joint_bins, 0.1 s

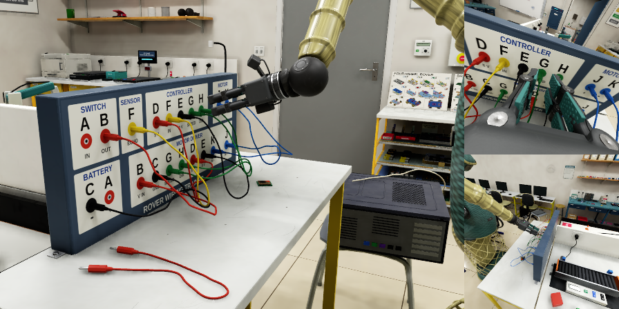R joints 133 22 42 134 28 76 134, 716 -49 1085, 95 0 -32, 0 -100 0, 24. Torso joints 635. Camera 225 888 1233, 42 -87 -25, -90 -44 1

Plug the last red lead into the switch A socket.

130 126 132 136 133 136 131 55 128
